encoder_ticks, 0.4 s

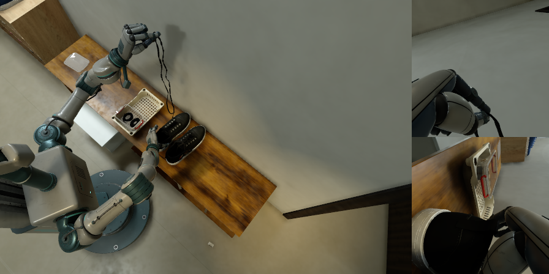R joints 114 -8 33 100 -43 33 -83, 494 162 485, 69 23 -69, -30 96 2, 93, tips 15 -10 122, 21 104 119, 4 105 123, -12 106 119, -28 101 98. L joints 82 46 147 107 -164 -54 67, 591 213 1187, 100 0 2, 2 0 -100, 0, tips 14 -46 123, 23 -52 120, 6 -35 73, -8 -29 64, -17 -31 56. Torso joints 465. Camera 466 -383 1849, 18 31 -94, 91 -42 4
3340,1962,2418,3190,1553,2421,1102,93,15,-10,122,21,104,119,4,105,123,-12,106,119,-28,101,98,2984,2570,3719,3265,185,1438,2809,0,14,-46,123,23,-52,120,6,-35,73,-8,-29,64,-17,-31,56,465

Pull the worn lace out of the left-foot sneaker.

3358,1964,2420,3209,1560,2426,1100,93,14,-9,122,21,105,118,4,106,123,-12,107,119,-28,101,98,2984,2571,3719,3266,185,1438,2809,0,18,-66,113,20,-38,114,7,-35,72,-8,-29,64,-17,-32,57,465
